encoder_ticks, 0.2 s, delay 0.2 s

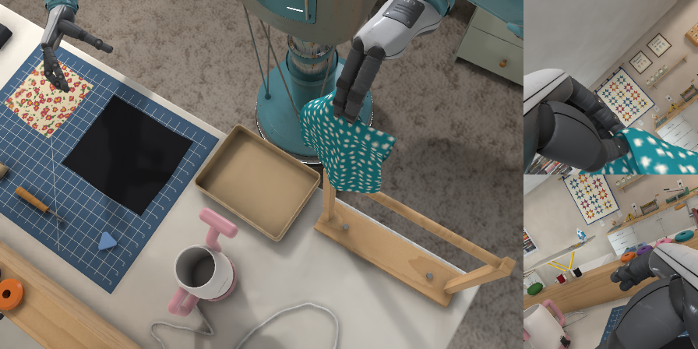R joints 30 15 15 110 65 -75 39, 539 -201 256, 18 93 -31, 98 -15 11, 96, tips 15 -12 123, 21 106 124, 4 106 125. L joints 117 75 -59 115 64 -69 40, 485 366 553, 73 0 -68, -68 0 -73, 1, tips 15 -42 123, 21 -56 125, 4 -59 124. Torso joints 358. Camera 724 472 1088, -20 -26 -94, -54 83 -12
2387,2213,2214,3299,2791,1195,2495,96,15,-12,123,21,106,124,4,106,125,3381,2903,1376,3354,2774,1258,2504,1,15,-42,123,21,-56,125,4,-59,124,358

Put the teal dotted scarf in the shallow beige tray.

2388,2214,2214,3301,2790,1194,2497,96,15,-12,123,21,106,124,4,106,125,3370,2854,1342,3433,2785,1300,2581,0,17,-58,116,20,-43,120,4,-55,122,357
